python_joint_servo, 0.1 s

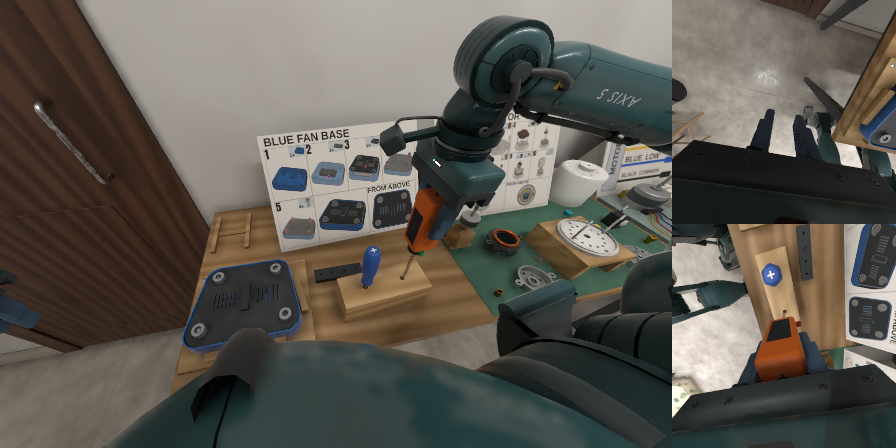R joints 110 71 -86 135 -68 101 -17, 296 -250 248, 0 1 -100, 100 -10 0, 42. L joints 118 78 -121 108 94 -85 -158, 399 402 145, 0 1 -100, -12 -99 -1, 27. Torso joints 352. Base. Head -19 46. Camera 106 -27 501, 66 -23 -72, -33 -94 0
right.servo_j([1.923, 1.231, -1.495, 2.362, -1.192, 1.756, -0.302])
right.gripper.move(0.042)
left.servo_j([2.066, 1.356, -2.112, 1.892, 1.645, -1.491, -2.761])
left.gripper.move(0.027)
torso.move(0.352)
base.move(0.000, 0.000, 0.000)
head.move(-0.338, 0.799)

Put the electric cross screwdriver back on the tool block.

right.servo_j([1.891, 1.236, -1.511, 2.368, -1.234, 1.732, -0.310])
right.gripper.move(0.031)
head.move(-0.336, 0.798)
